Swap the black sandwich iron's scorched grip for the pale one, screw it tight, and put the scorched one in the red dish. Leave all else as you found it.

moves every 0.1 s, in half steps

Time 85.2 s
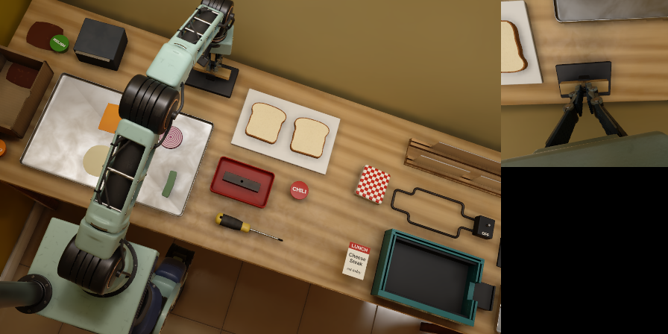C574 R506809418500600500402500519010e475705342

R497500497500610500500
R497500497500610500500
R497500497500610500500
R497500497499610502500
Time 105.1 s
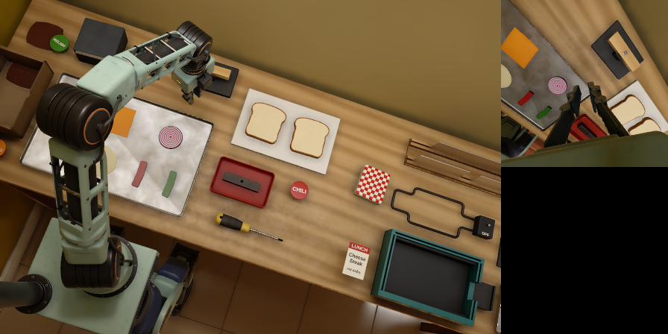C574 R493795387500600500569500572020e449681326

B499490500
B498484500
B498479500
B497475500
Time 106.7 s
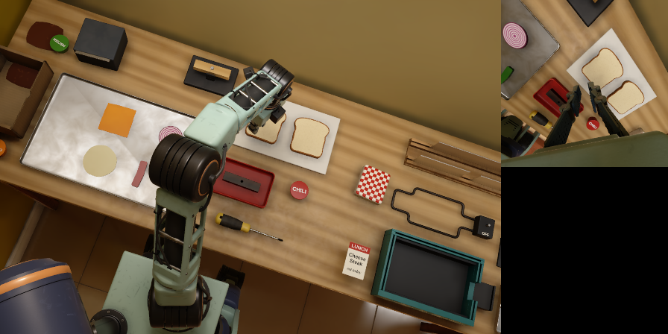C574 R538795367500600500569500572020e493681306

B498485500
B499490500
hold
hold
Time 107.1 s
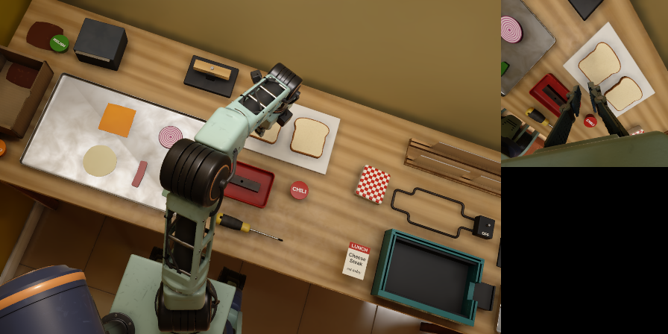C574 R541795365500600500569500572020e497681304

hold
hold
hold
R500496497500498500536
R497490495498494499500
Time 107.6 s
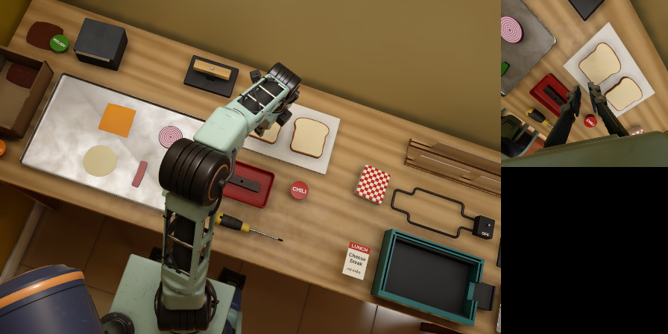C574 R541795365500600500569500573021e497681304

R493478484497480495500
R487468471495464491500
R482468459492442485500
R478476451486424483500
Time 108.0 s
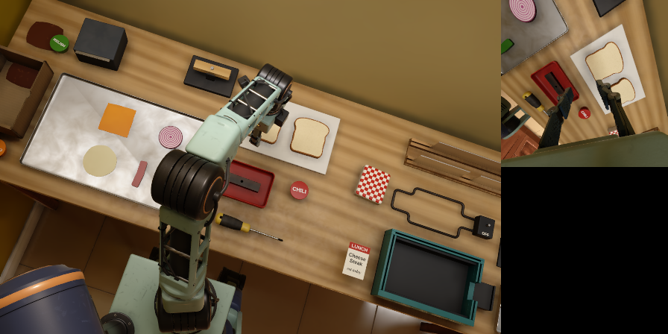C574 R539789359508600497547499588056e494676296

R477486450480414481500
R478492451476412482500
R479498454470414483500
R482502453467416483500
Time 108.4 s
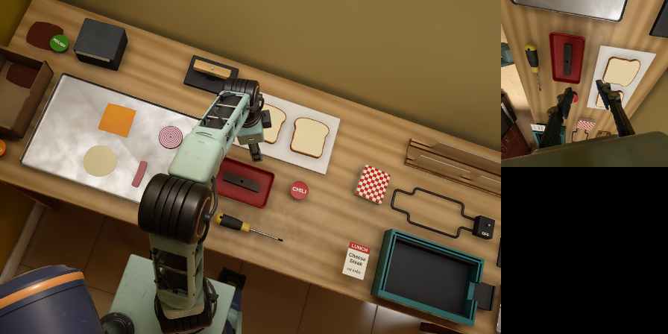C574 R534787348526596491484513598056e490671287

R480504458466422487500
R482506459463426488500
R482510459458426488500
R480512455454422490500
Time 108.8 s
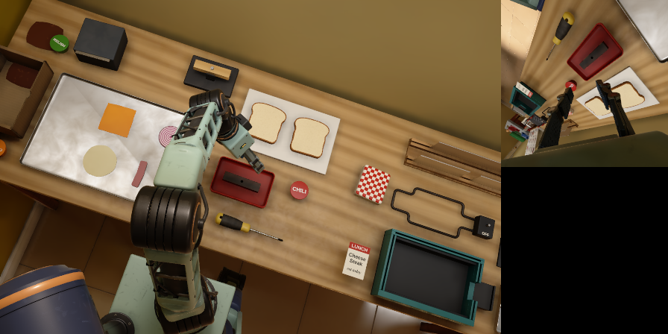C574 R530789339542589485436541565056e487670283

R480514455451424490500
R479516454447426492500
R480516458445432494500
R482518459445438494500
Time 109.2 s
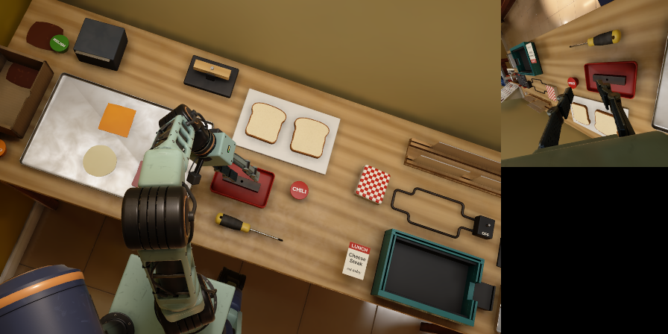C574 R526792329558580481419559503056e483670284

R480522455440438494500
R479526454436438496500
R479530454432440498500
R479534454429442498500
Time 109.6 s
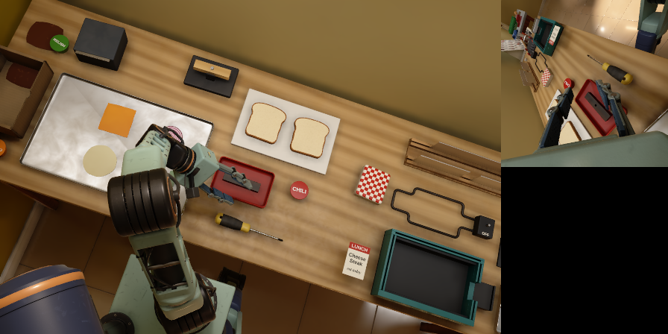C574 R522797319571567477435548441056e477675292

R478544451426446498500
R477552452430454499500
R480556458443464500500
R486552467462476502500
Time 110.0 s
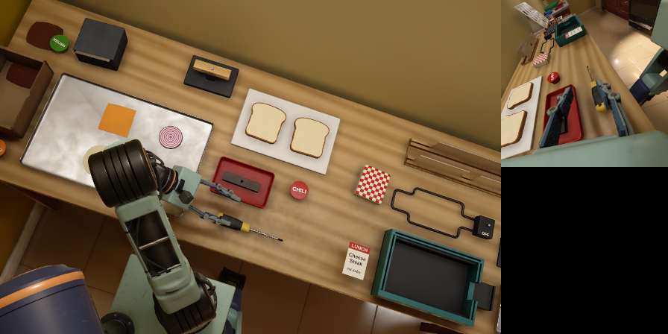C574 R517808309581552474465509407056e467687306

R491536480480490502500
R495520491492496501500
R497508497
hold
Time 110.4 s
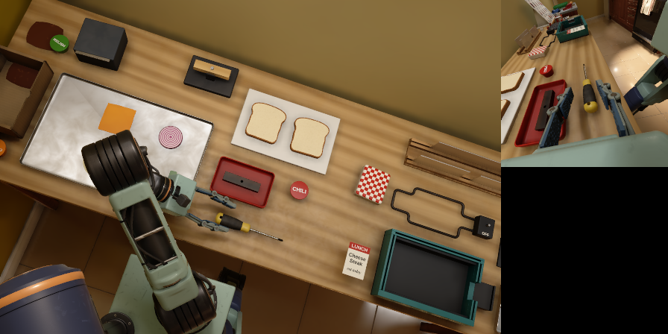C574 R516813306583549474470500405056e464692310

hold
hold
hold
R503502500500502500491
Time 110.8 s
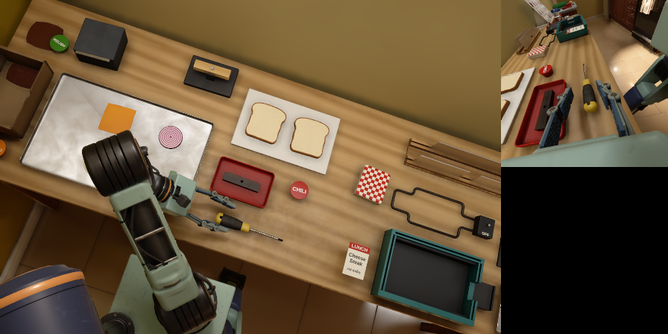C574 R516813306583550474470500405056e464692310

R504506498
R508520496
R512532492
R515536492
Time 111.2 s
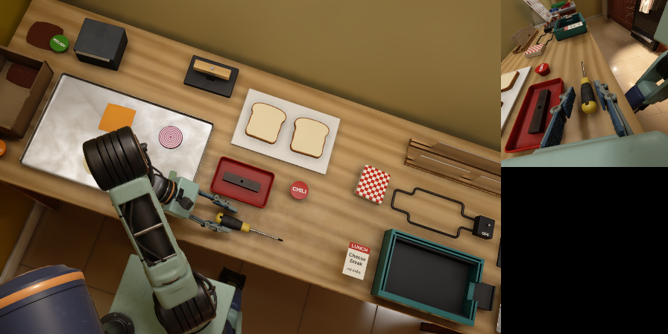C574 R518818305583549473469500405047e463696313

R514532493502502501500
R511528493
R508522496e488520511
R506514499
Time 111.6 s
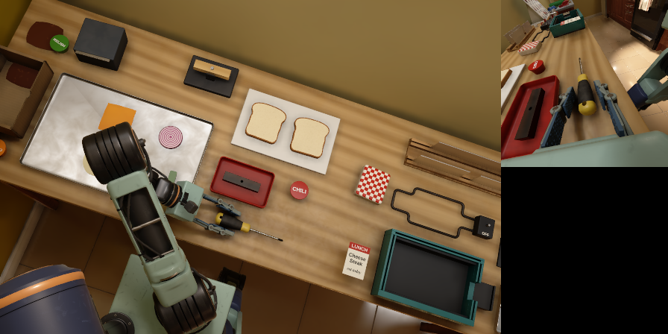C574 R521824304582550472468500405047e461701317

R503506500
hold
hold
R500500500500500500460
R500500500500500500460
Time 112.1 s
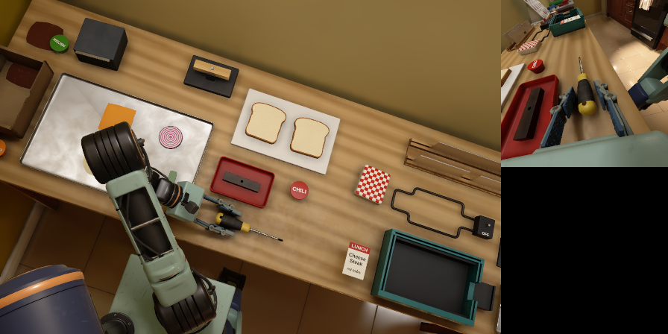C574 R521824304582550472468500405047e461702317

R500500500500500500460
R500500500500500500461
hold
hold
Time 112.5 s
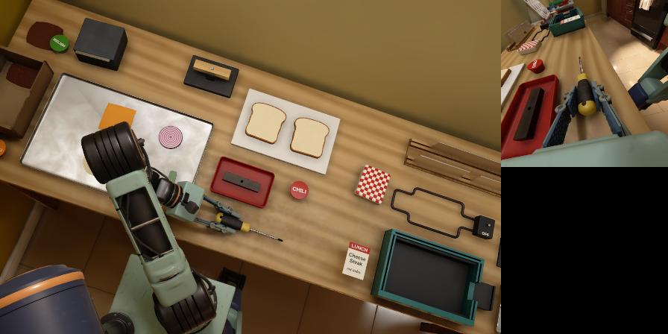C574 R521824304582550472468500405032e461702317

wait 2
R500498500
R500492500
R499478502
R499462504
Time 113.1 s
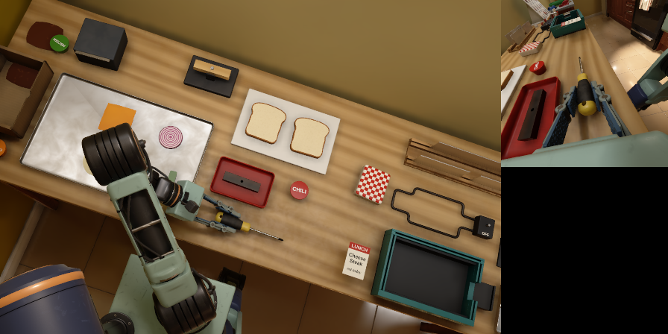C574 R521821304582550473468500405032e462699316

R499444517500500503500
R496428536502500507500
R493418562507500516500
R491416586511500525500
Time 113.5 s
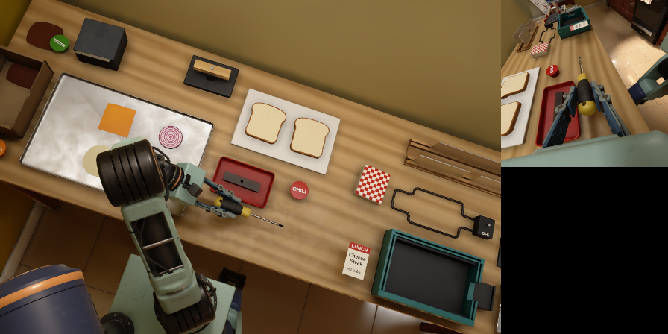C574 R519805314576560475468501405032e472684304

R490422596513502531500
R488430602515502536500
R488438605516500537500
R487440609516500540500
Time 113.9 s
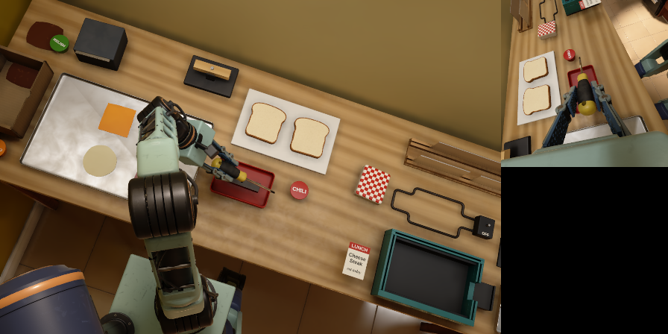C574 R516790337556581481466501406032e485672289

R487444609517500542500
R488446612517500542500
R486450613518500544500
R483454614520500545500
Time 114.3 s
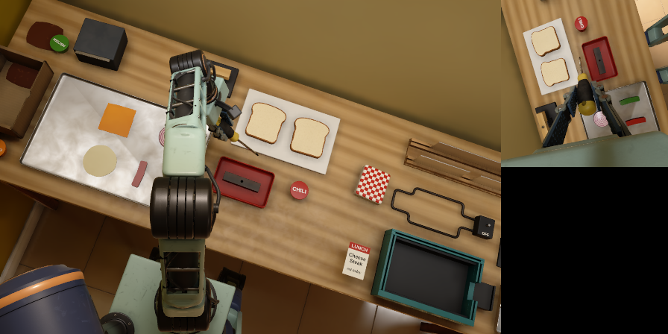C574 R513778361526596492465501406032e493671288

R485458618520502545500
R484462619518502547500
R483466624519502549500
R482468628520502551500
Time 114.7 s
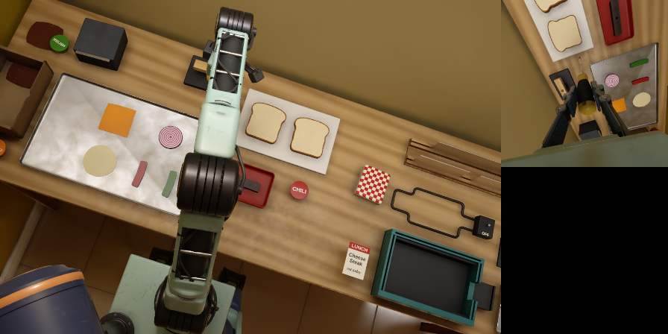C574 R509769388490599505463501407032e502677298

R483480627519502549500
R484492622517502545500
R486508605513502534500
R488518581509502523500
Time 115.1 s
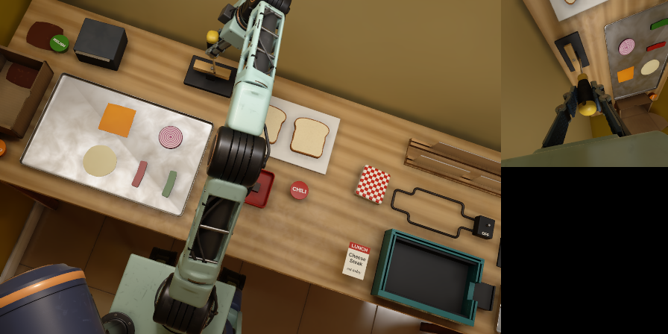C574 R506767412462591515463499407032e514693314

R490520549507502514500
R495516522
R496508505500500503500
hold
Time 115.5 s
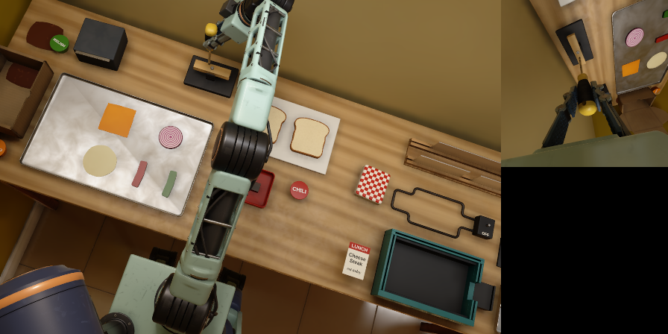C574 R505769417458589517463500407032e517700319

R500502500
hold
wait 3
R501500498
R504502498
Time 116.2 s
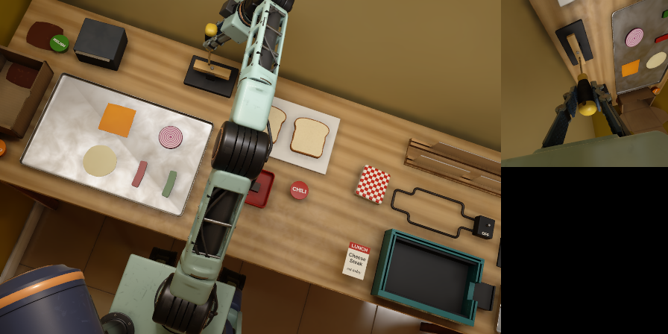C574 R505769417458589516463499407032e517700319

R508502496
R511502496
R511500496
R508502496
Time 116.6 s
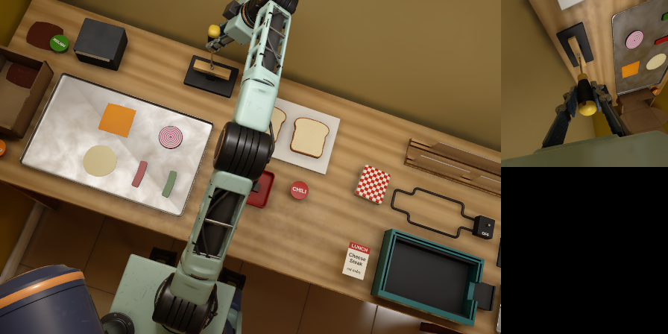C574 R507770416458589516463499407032e518700319

R505504497
R504506498
R502506501
R497508503
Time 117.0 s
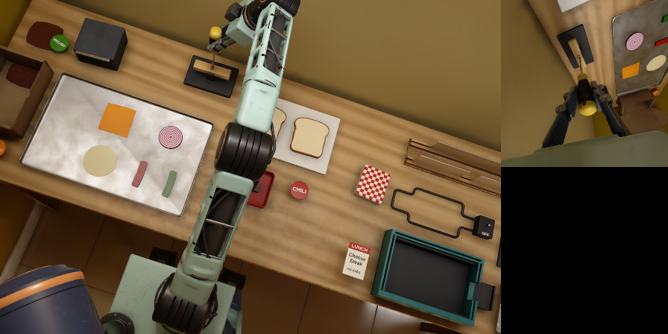C574 R508771416458589516463499407032e518700319

R496510502
R496510502
R496508502
R495512503
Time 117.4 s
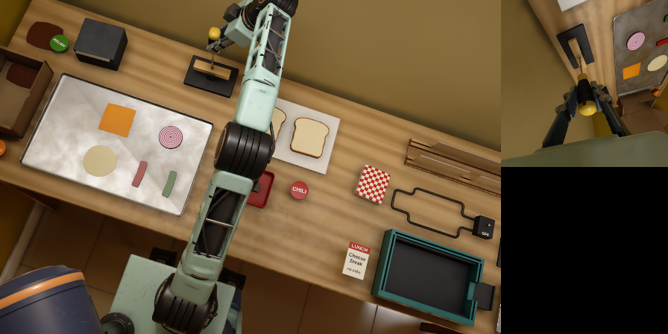C574 R507772416458589516463499407032e518701319

R500500500
R503500500
hold
hold
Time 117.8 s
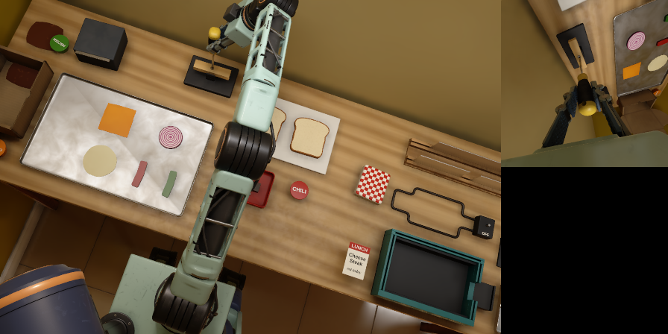C574 R507773416458589516463499407032e518701319

hold
hold
R500500500500502500500
R500504500500506500500
R498508499501510498500
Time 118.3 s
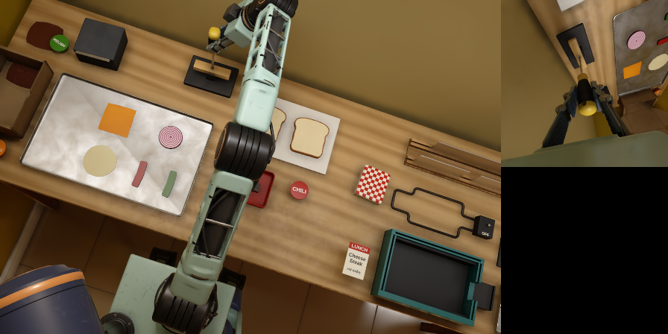C574 R507773416458589517461499408032e518700319

R500510500500516500500
R501510496500520500500
R500508497498524499500
R500508500496528499500
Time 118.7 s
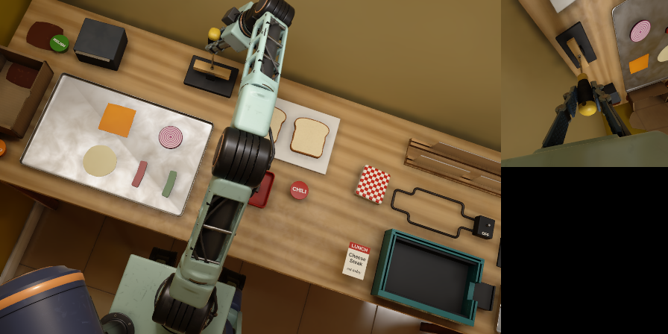C574 R507773416461589525448501415032e517694314

R499510502496530499500
R498510496498532499500
R498510496498532499500
R500512497497532500500
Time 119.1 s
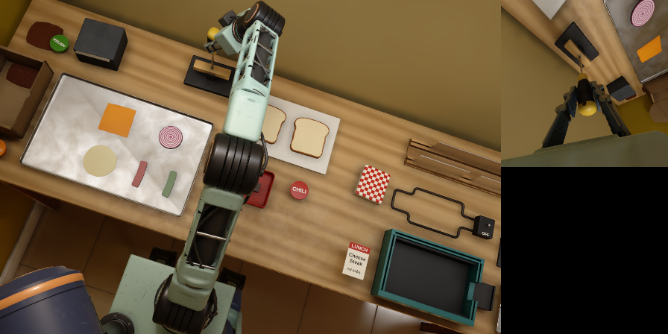C574 R507773415468589533429501430032e512688309

R500512497497532500500
R500512497497532500500
R497510500496532499500
R497512500496532499500
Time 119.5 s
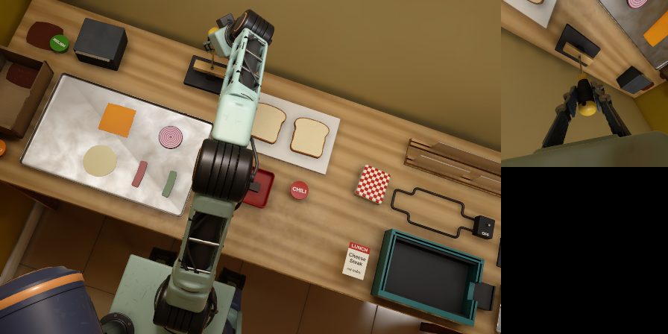C574 R507773415476589540414500448032e507684306

R498512499497532500500
R498512499497534500500
R498512499497534500500
R497510497497532500500
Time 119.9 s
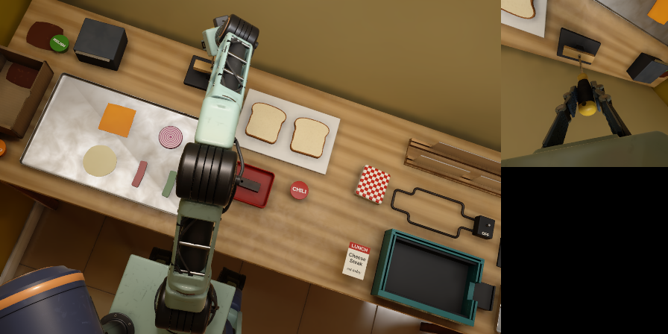C574 R506773415487589545404500471032e501681303

R497510497497532500500
R500510500496532502500
R497510500497532500500
R497510500497532500500
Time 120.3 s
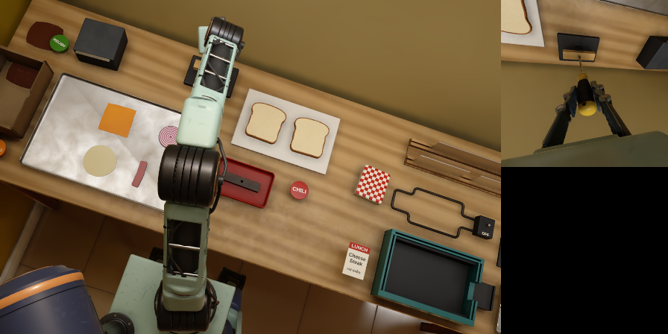C574 R506773415497589546400500495032e494679302

R497510500497532500500
R497510500497532500500
R497512500497534500500
R498512499499534502500
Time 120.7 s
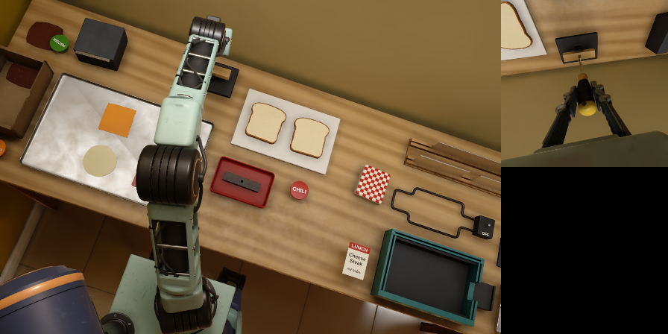C574 R505773415509589545402500519032e486680303

R498510499499534502500
R497510500497530500500
R497510500497522500500
R500510500499516502500
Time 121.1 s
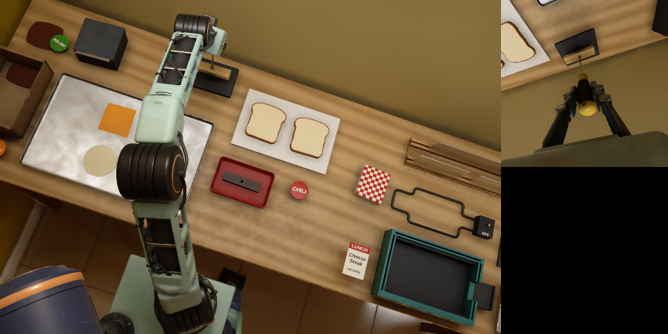C574 R505773415517589543407500537032e480682304

R500510500499514502500
R499510502497514500500
R499510502497514500500
R500510500499512502500
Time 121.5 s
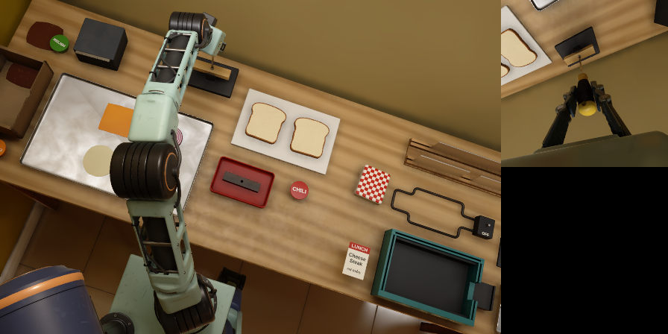C574 R505773415520589541411500545032e477683305

R500510500499512502500
R500500500500500500500
hold
hold
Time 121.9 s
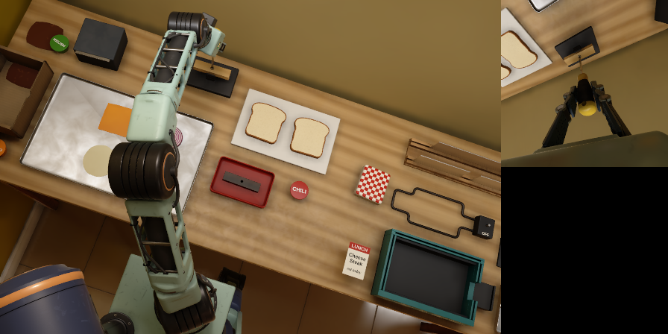C574 R505773415521589541411500546032e477683305

hold
hold
hold
R500502500500504500500
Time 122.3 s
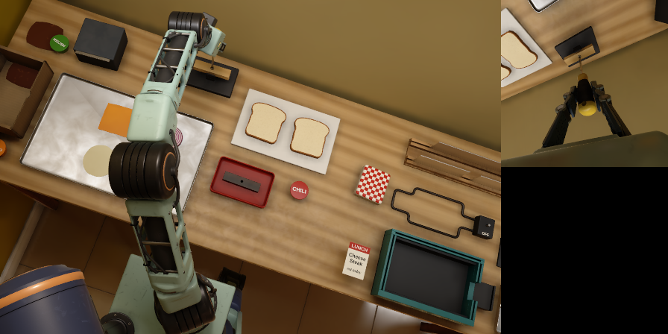C574 R505773415521589541411500546032e477683305

R499506502500510500500
R499508502500514500500
R499510502500518500500
R499510502500522500500
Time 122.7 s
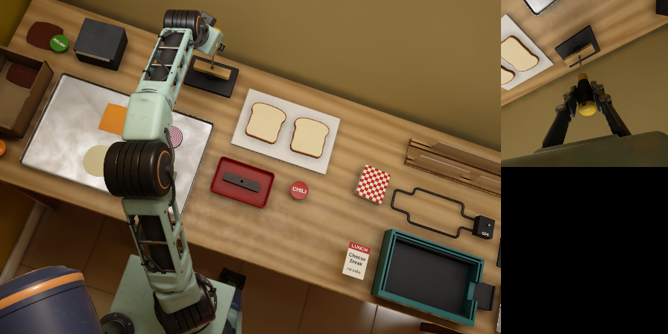C574 R505773415524589539415500553032e474685306

R499510502500522500500
R499510502500520500500
R499510502500516500500
hold
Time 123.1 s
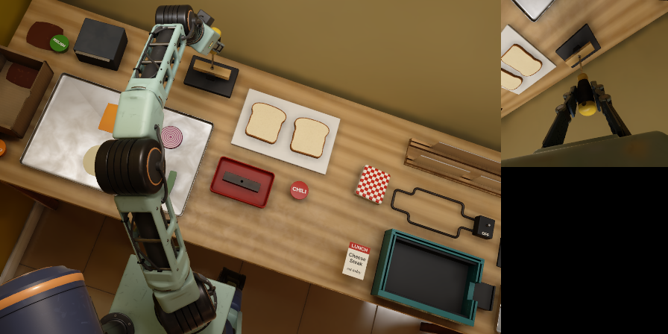C574 R504773416529589536422500563032e471687308

hold
R504510501500506503500
hold
R502510501
